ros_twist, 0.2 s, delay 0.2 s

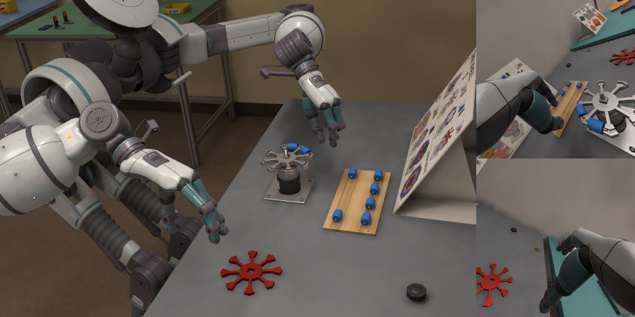R 641 -417 202, 31 -12 -94, 94 -14 32, 119, tips 21 -14 152, 30 130 154, 6 130 155. L 688 98 124, 18 -12 -98, -85 48 -21, 16, tips 22 -32 154, 23 -84 155, 9 -54 93. Camera 1196 -1034 815, -49 71 -50, 85 50 -13

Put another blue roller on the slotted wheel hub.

right_twist: {linear: {x: 0.000, y: 0.000, z: 0.000}, angular: {x: 0.00, y: 0.00, z: 0.00}}
right_gripper: {position: 0.119}
right_thumb: {thumb_x: 0.000, thumb_y: 0.000, thumb_z: 0.000}
right_index: {index_x: 0.000, index_y: 0.000, index_z: 0.000}
right_middle: {middle_x: 0.000, middle_y: 0.000, middle_z: 0.000}
left_twist: {linear: {x: 0.049, y: 0.016, z: -0.032}, angular: {x: -0.06, y: 0.03, z: 0.74}}
left_gripper: {position: 0.016}
left_thumb: {thumb_x: 0.000, thumb_y: 0.000, thumb_z: 0.000}
left_index: {index_x: 0.000, index_y: 0.000, index_z: 0.000}
left_middle: {middle_x: 0.000, middle_y: 0.000, middle_z: 0.000}
